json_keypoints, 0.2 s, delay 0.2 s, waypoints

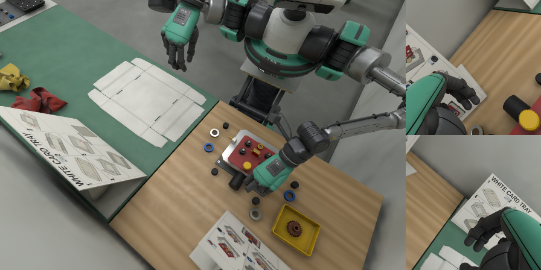R 468 -179 359, 0 0 -100, 100 -1 0, 23, tips 15 28 124, 24 66 126, 6 66 125, -10 40 66, -21 39 60. L 581 156 141, -1 1 -100, -92 39 1, 46, tips 15 -16 124, 24 -78 126, 7 -78 125, -10 -40 66, -22 -39 60. Base. Camera 842 97 766, -43 -24 -87, -53 85 3
{"right": {"points": [468.2, -178.9, 479.2, 446.9, -178.4, 359.2, 489.7, -179.0, 359.2], "thumb": [15.1, 28.0, 124.3], "index": [23.9, 65.7, 125.6], "middle": [5.9, 65.9, 125.1], "ring": [-10.0, 40.4, 66.1], "little": [-21.1, 38.9, 59.6]}, "left": {"points": [582.4, 154.2, 261.1, 550.6, 168.7, 141.6, 611.7, 142.5, 140.7], "thumb": [15.2, -16.2, 124.4], "index": [23.7, -77.7, 125.6], "middle": [6.5, -77.7, 125.5], "ring": [-9.9, -39.9, 65.9], "little": [-21.6, -38.8, 59.6]}, "base": [0.0, 0.0, 0.000]}

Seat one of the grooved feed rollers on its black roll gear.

{"right": {"points": [467.3, -178.0, 478.5, 446.5, -177.6, 358.4, 490.0, -178.8, 358.7], "thumb": [15.3, 27.6, 124.3], "index": [23.9, 66.4, 125.6], "middle": [5.9, 65.9, 125.0], "little": [-21.3, 38.2, 59.2]}, "left": {"points": [594.3, 165.4, 261.6, 565.9, 184.4, 141.8, 621.2, 147.5, 141.3], "thumb": [15.1, -16.1, 124.4], "index": [23.7, -78.2, 125.6], "middle": [6.6, -77.5, 125.5], "ring": [-10.0, -40.0, 65.4], "little": [-21.4, -38.7, 59.6]}, "base": [0.4, 0.1, 0.000]}
